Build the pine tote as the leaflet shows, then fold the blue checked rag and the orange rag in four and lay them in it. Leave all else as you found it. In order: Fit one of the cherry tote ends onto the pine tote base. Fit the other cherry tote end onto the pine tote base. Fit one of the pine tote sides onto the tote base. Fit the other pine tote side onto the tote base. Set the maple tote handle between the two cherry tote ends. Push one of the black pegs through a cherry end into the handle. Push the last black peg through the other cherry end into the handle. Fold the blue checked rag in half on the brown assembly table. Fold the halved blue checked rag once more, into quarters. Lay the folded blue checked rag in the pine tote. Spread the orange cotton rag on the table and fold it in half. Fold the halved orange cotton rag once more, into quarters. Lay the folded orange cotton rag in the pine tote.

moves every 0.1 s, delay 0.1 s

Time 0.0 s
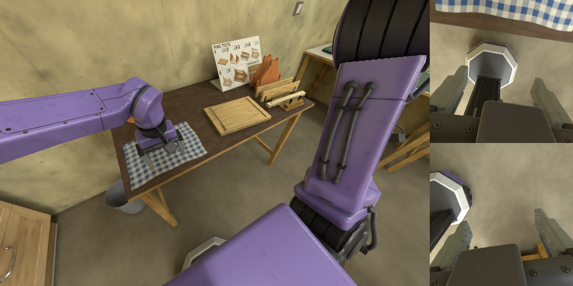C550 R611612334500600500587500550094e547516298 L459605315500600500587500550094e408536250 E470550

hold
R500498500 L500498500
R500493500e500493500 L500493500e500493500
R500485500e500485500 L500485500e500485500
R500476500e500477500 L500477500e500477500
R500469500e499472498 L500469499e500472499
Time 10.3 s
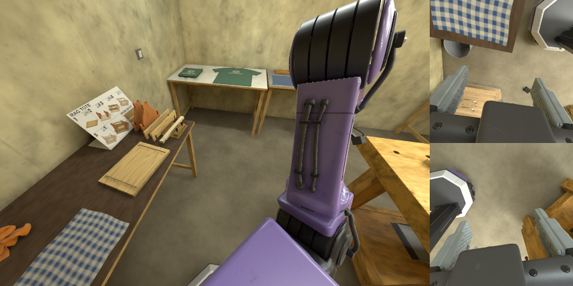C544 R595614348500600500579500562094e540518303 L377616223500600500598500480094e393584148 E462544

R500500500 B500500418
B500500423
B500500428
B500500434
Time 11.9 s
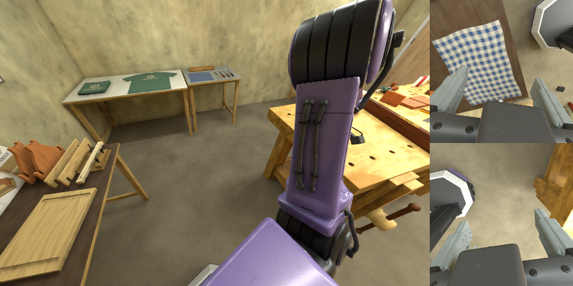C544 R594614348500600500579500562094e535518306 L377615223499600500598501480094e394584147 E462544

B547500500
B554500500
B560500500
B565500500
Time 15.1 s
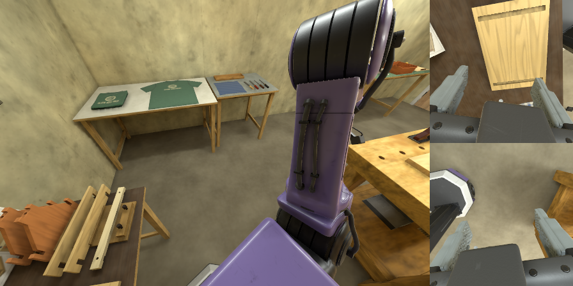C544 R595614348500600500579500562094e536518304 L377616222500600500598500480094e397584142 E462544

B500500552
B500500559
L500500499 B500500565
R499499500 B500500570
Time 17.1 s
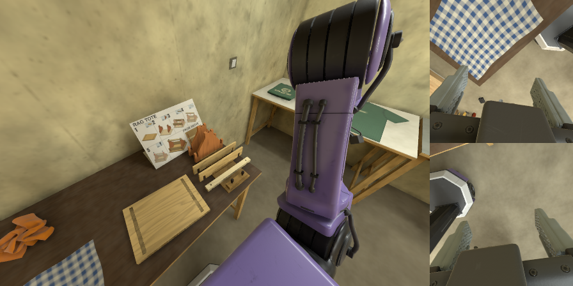C544 R594614348500600500579500562094e535518305 L377616222500600500598500480094e398584141 E462544

R501500499 B500500559
B500500552
L501500501 B500500545
B500500539
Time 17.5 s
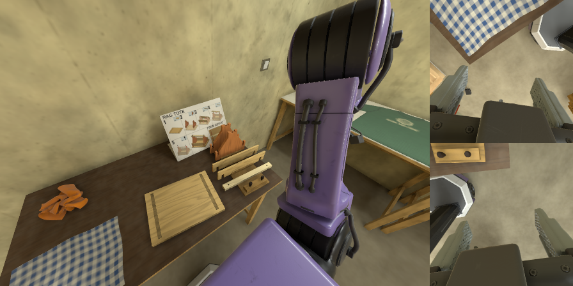C544 R594614348500600500579500562094e535518304 L377616222500600500598500480094e397584142 E462544

R501500500 B500500531
L500500501 B500500523
R501500500 B500500514
R502500499 L500500501 B500500507
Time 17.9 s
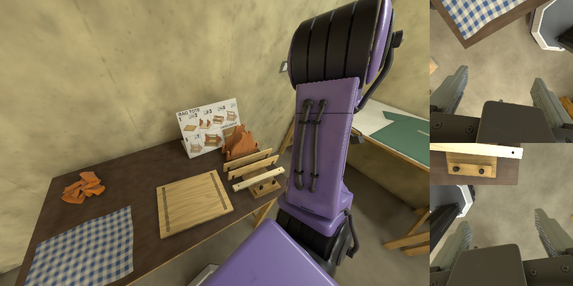C544 R594614348500600500579500562094e536518304 L377616222500600500598500480094e396584144 E462544

hold
hold
R500500500
hold
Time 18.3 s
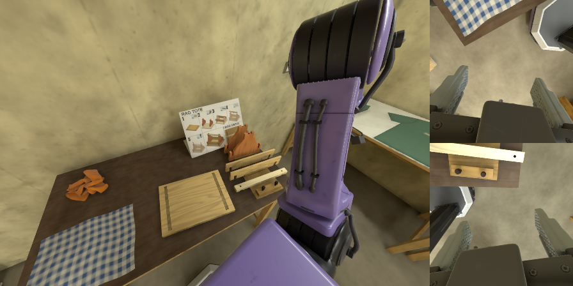C544 R595614348500600500579500562094e537518304 L377616222500600500598500480094e396584144 E462544

hold
R498495503e493502503
R494491507500501500500e486505506
R485493518500503500500e481508509
R475498529500504500500e481510512
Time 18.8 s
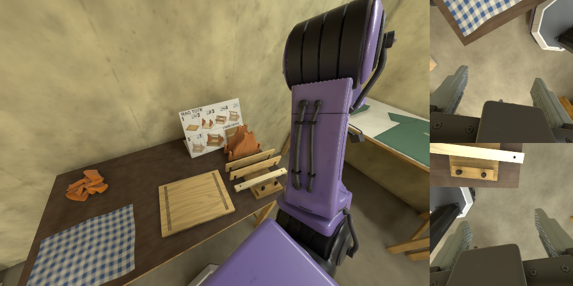C544 R594613349500600500579500562094e535518304 L377616222500600500598500480094e396584144 E462544

R465505540500506500500e482512515
R459508548500507500500e482514517
R455510552500508500500e482516518
R454511553500508500500e487516518
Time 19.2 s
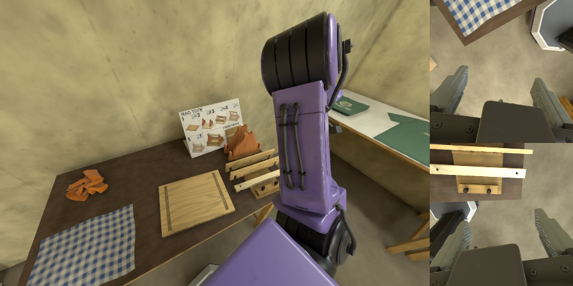C544 R582614363501600500583500555094e528523310 L377616222500600500598500480094e396584144 E462544

R453511553500507501500
R453510553501507501500
R453510554501508501500
R453510554501508500500e489524523
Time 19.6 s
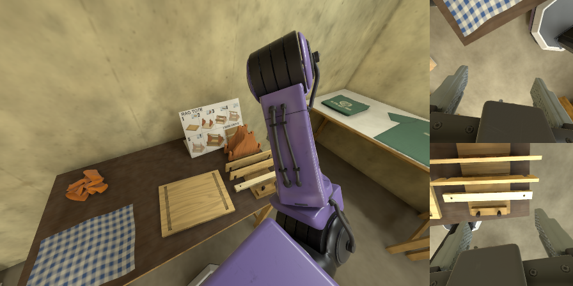C544 R567617380500600500587500549094e525528316 L377616222500600500598500480094e396584144 E462544

R453511554501508500500e490527525
R454511553501508500500e492529525
R457510549501507501500e495529524
R463510543501506501500
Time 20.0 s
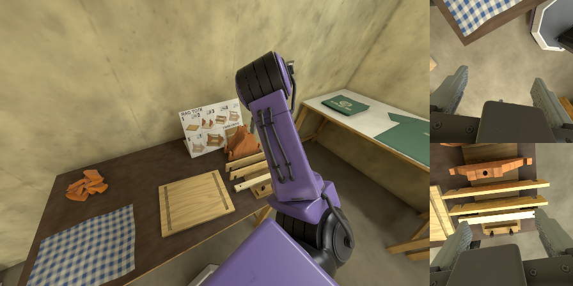C544 R553621396501600499591500541094e522537324 L377616222500600500598500480094e396584144 E462544

R474512532501504501500
R484514520501503500500
R493512510
hold
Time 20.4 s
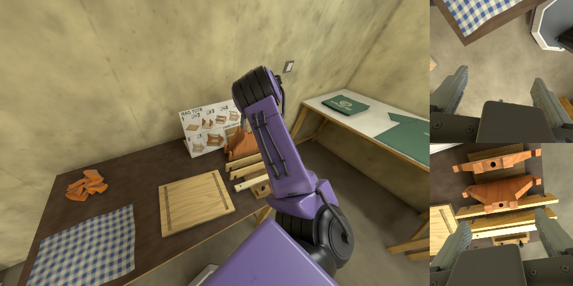C544 R545625404500600500593500537094e521543328 L377616222500600500598500480094e396584144 E462544

R499502501
hold
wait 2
R501506500
R501513500
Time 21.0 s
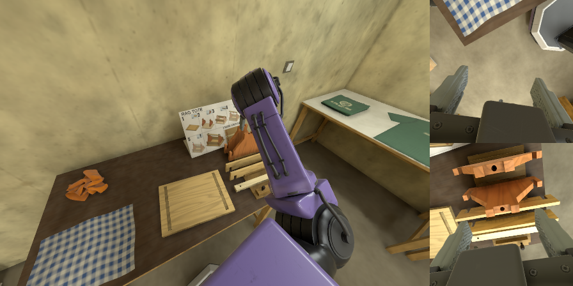C544 R545625405500600500593500537094e521544329 L377616222500600500598500480094e396584144 E462544

R502521500
R502526500
R502532501
R502535500
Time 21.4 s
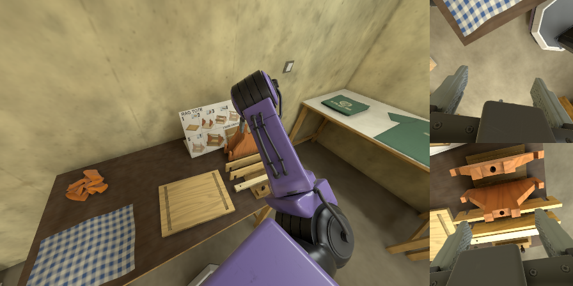C544 R546632405500600500593500537094e521547331 L377616222500600500598500480094e396584144 E462544

R501533500
R500526500e498514507
R500516500e497510504
R500508500
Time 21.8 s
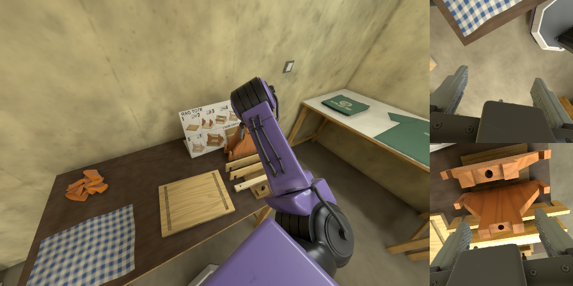C544 R546641405500600500593500537094e521551333 L377615222500600500598500480094e396584144 E462544

hold
R500501499500500500460
R500500500500500500460
R500500500500500500460
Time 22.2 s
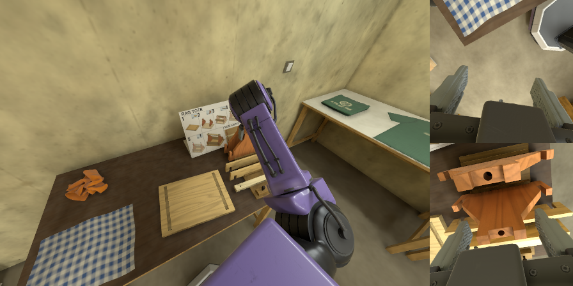C544 R546643405500600500593500537086e521552333 L377615222500600500598500480094e396584144 E462544

R501500500500500500460
R501500500500500500490
R501500500500500500490
R501500500500500500490
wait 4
R500492500
R498485499
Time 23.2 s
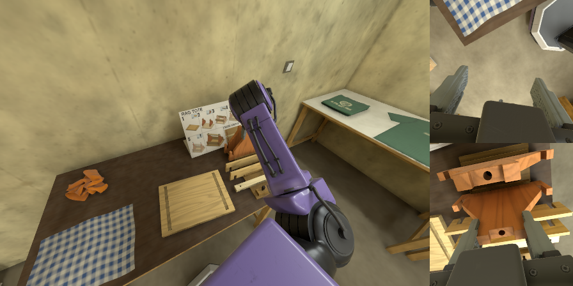C544 R546643405500600500593500537060e521551333 L377615222500600500598500480094e396584144 E462544

R488477492
R474475483500498500500
R458476474500492500500e472476472
R448480468500487500500e467477467
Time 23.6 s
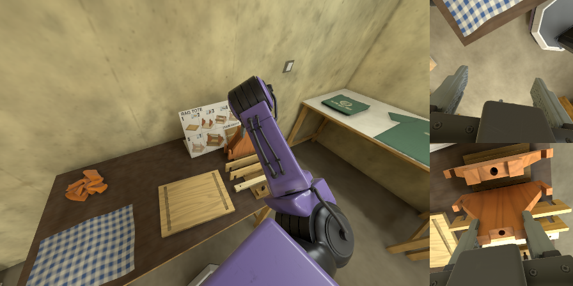C544 R541637402500600500593500538060e516546328 L377615222500600500598500480094e395584144 E462544

R443485466500481500500e466480466
R442491467500478500500
R441495470499476500500
R440499472499475500500
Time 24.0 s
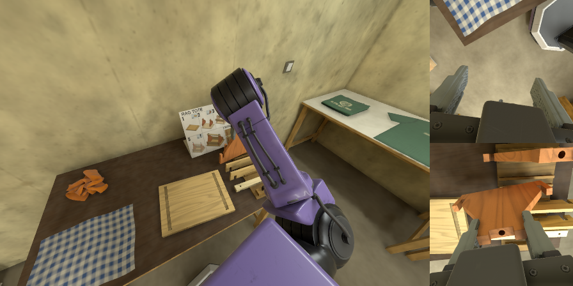C544 R525633392500600501584499555060e507540317 L377616222500600500598500480094e396584144 E462544

R438502475499475500500
R436504477500475500500e485494479
R435506476500475500500e492492482
R435506473500475501500e498490485
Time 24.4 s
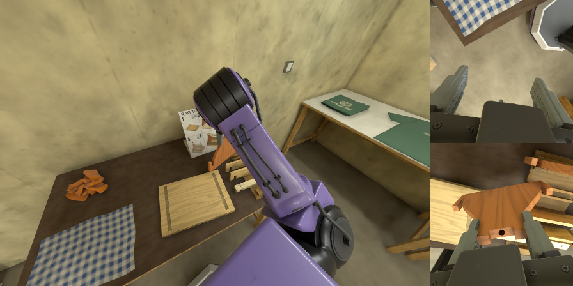C544 R505633384501600500566499575060e501538310 L377616222500600500598500480094e396584144 E462544

R438505467500476501500e503486486
R441504462500476501500e507484487
R444503456500476501500e507484486
R446502452499475501500e506485485
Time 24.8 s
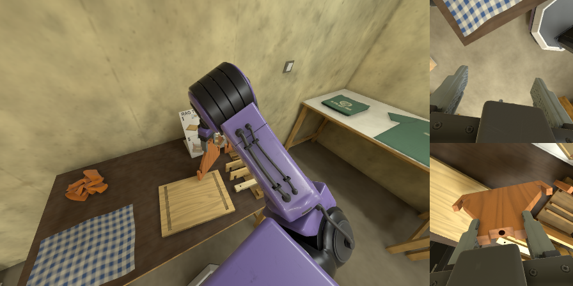C544 R486635374501600501544499590060e502533305 L377616222500600500598500480094e396584144 E462544

R449501449499476501500e505486485
R451500447499476500500e504488486
R453500446500476500500e505489487
R454499445500476500500e504491489
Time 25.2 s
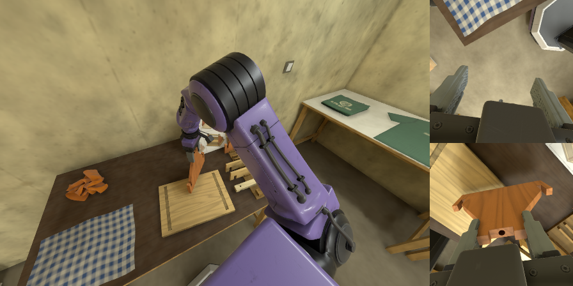C544 R472636360500600500522500598060e503530301 L377616222500600500598500480094e396584144 E462544

R455499445500477501500e503493491
R456499446499478501500e502495495
R459499447499479501500e499498495
R461499449499480500500e498500497
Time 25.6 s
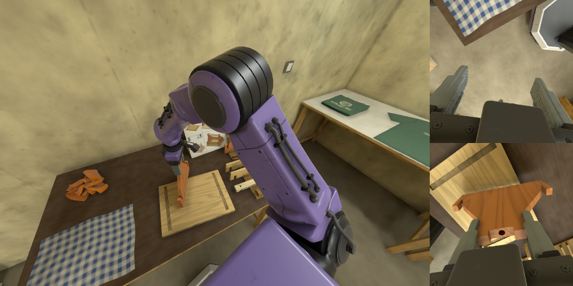C544 R456636341500600501494499600060e504528297 L377616222500600500598500480094e396584144 E462544

R464499453500481500500e497502498
R467500457500483500500e496504502
R474501466499486501500
R481503475499490501500
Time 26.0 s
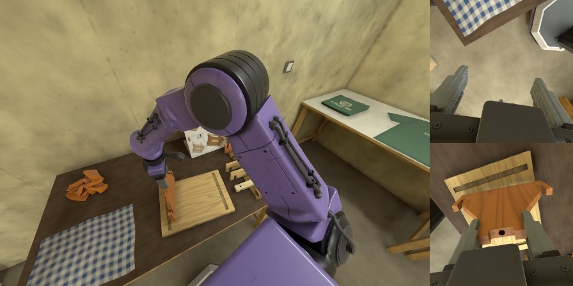C544 R445637326501600501473499596060e502529297 L377616222500600500598500480094e396584144 E462544

hold
R496502493
R499500498500499500500
hold
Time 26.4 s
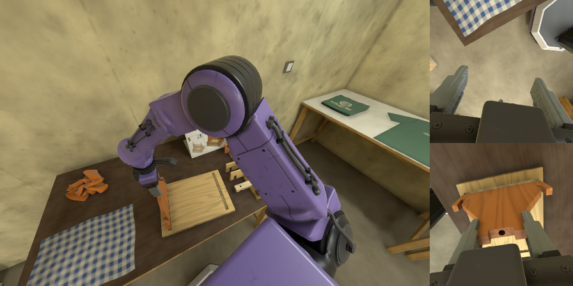C544 R441637322500600500467500594060e501529297 L377616222500600500598500480094e396584144 E462544

hold
R501502498502500501500
R501505497504500501500e499499495
R501508496505500501500e499500497
R501509497
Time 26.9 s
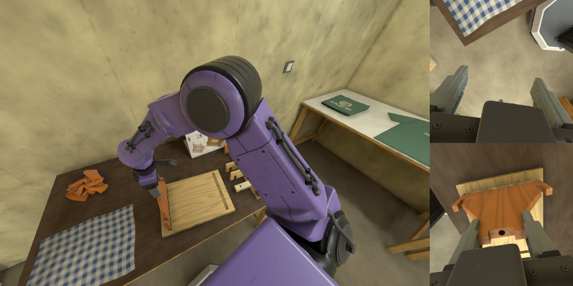C544 R441638321499600502467498594060e501529296 L377616222500600500598500480094e396584144 E462544

R501508497
R502506497
R502504497499500500500
R501503499
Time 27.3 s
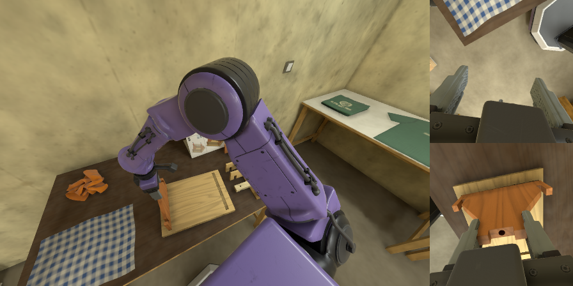C544 R441641320499600505467495594060e500530296 L377616222500600500598500480094e396584144 E462544

R500503501498500499500
R499504503497500499500
R499505504497500499500
R499506504497500499500
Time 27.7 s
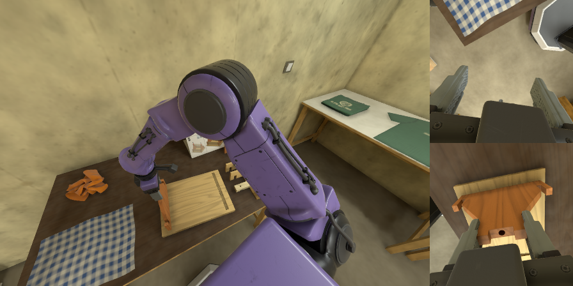C544 R441642321499600503467497594060e500531298 L377616222500600500598500480094e396584144 E462544

R499506503
hold
R500504500
hold
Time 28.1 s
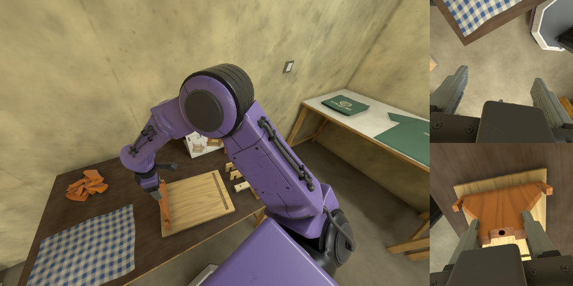C544 R441643322500600500467500594060e499532300 L377616222500600500598500480094e395584144 E462544

hold
R500502500500500500534
R500500500
hold
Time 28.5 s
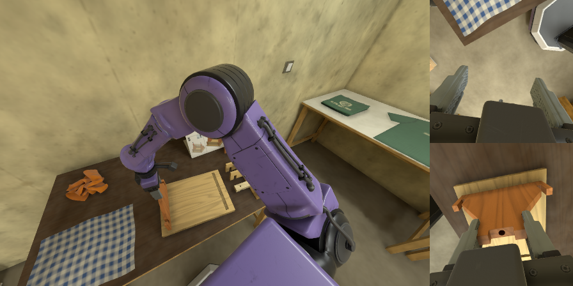C544 R441643322500600500467500594083e499533300 L377616222500600500598500480094e396584144 E462544

R500496500
R500490500
R501482500
R504470504500501500500
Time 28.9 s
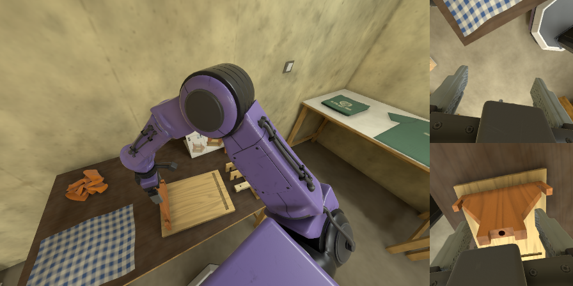C544 R441642321500600500467500594094e500532300 L377616222500600500598500480094e396584144 E462544

R509463509500504500500
R523469522500510500500
R536480535500516500500
R547491546500520500500
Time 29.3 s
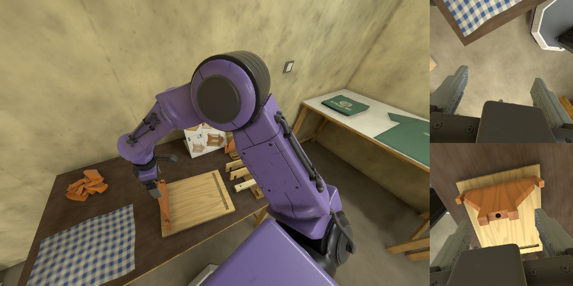C544 R445632325500600501472499596094e508526299 L377616222500600500598500480094e396584144 E462544

R551497551500522500500
R553498553500523500500
R553499552500523500500
R553498552500523500500
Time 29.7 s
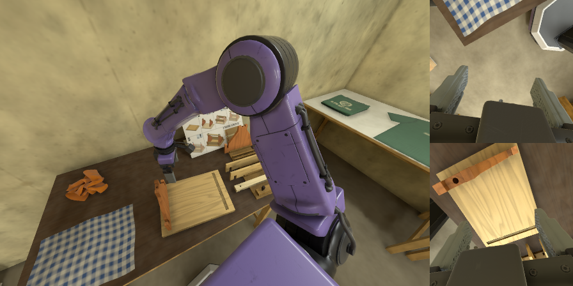C544 R460630341500600500495500600094e516524304 L377616222500600500598500480094e396584144 E462544

R553498551500523499500
R553498552500524499500
R553498553500524499500
R553499553500524500500
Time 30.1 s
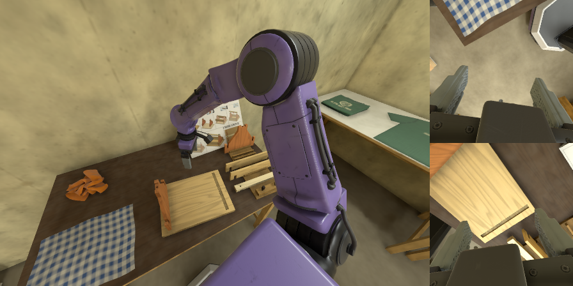C544 R476630357500600500521500598094e523524310 L377616222500600500598500480094e396584144 E462544

R553498553500523500500
R553498552500523500500
R553498552501523499500
R553498552501523499500
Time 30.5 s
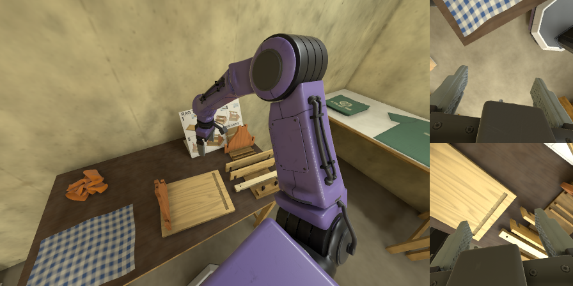C544 R492629374499600499545501589094e529527316 L377616222500600500598500480094e396584144 E462544

R553499552501523499500
R553498552500523500500
R553498552500524500500
R553498552500524500500
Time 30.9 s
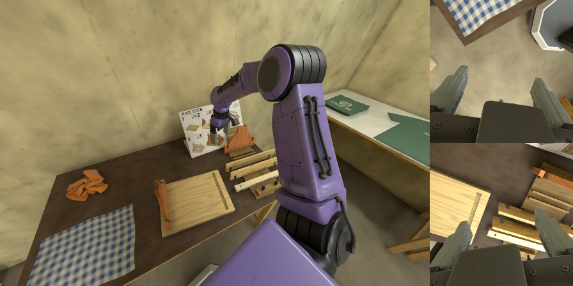C544 R509628390500600500566500575094e535532323 L377616222500600500598500480094e396584144 E462544

R553498552501523500500
R552499552501523499500
R552499551501522499500
R548499548500521499500
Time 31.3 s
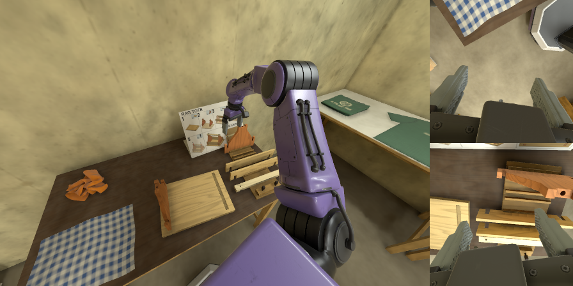C544 R525628407500600500583501556094e539542332 L377616222500600500598500480094e396584144 E462544

R543500543500519500500
R532505532501514500500
R521510520501509500500
R510509510
